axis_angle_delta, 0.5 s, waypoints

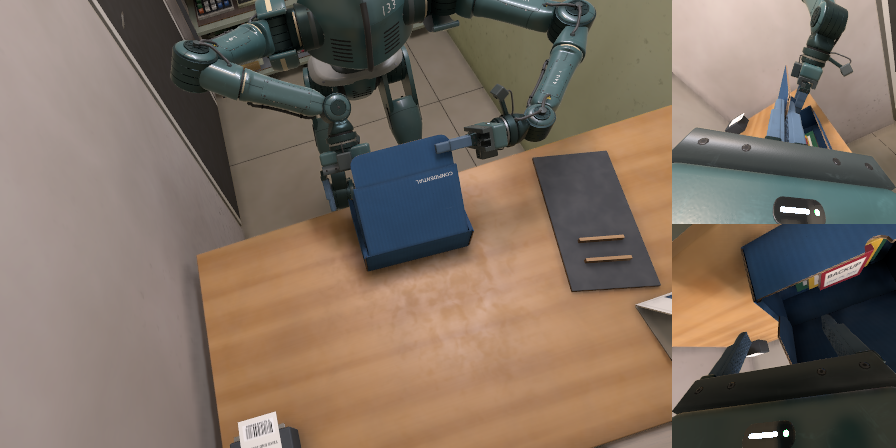R 516 -125 116, 75 0 -67, 10 99 11, 100. L 500 69 215, 1 -100 0, -70 -1 -72, 2. Base. Camera 1050 -170 971, -49 -1 -87, 20 97 -13

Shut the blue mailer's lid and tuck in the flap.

right position: -3.8 -3.9 1.3; rotation: -0.46 0.72 0.51 5.6
left position: 0.0 0.0 -0.1; rotation: 0.77 0.63 -0.03 0.2; gripper: 0.0
base: 0.0 0.0 0.0
